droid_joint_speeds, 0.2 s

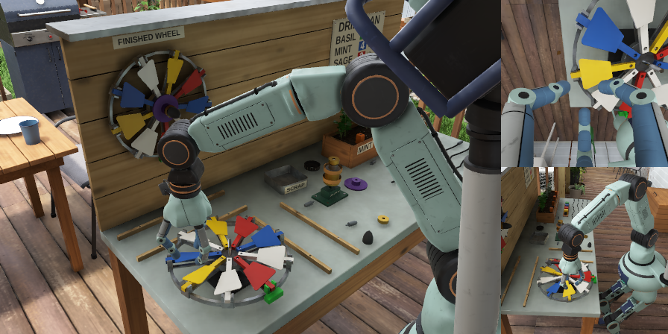R joints -25 19 89 -4 64 162, 452 212 1002, -1 1 -100, -72 -70 0, 44, tips 0 -30 146, 26 15 147, -26 15 146. Torso joints 219. Base. Camera -53 729 1607, 49 -72 -49, -82 -57 0

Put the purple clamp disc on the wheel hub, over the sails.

[0.45, -0.43, 0.28, 0.08, 0.12, -0.13, 0.69, 0.000, 0.000, 0.000, 0.000, 0.000, 0.000, 0.000, 0.000, 0.000, 0.000, 0.000, 0.000, 0.00]
